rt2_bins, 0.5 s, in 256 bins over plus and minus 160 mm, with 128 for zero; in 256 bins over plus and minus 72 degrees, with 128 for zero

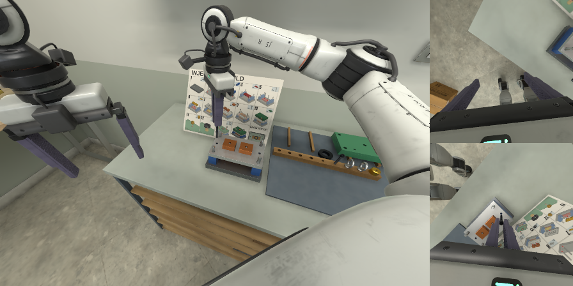R 517 -200 195, 0 0 -100, 100 -9 0, 12. L 436 115 223, 0 0 -100, 0 -100 0, 128. Base. Camera 145 -32 489, 65 -28 -70, -39 -92 0

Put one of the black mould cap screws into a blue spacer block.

0 128 128 102 129 128 128 255 128 128 128 128 128 128 0 128 128 128
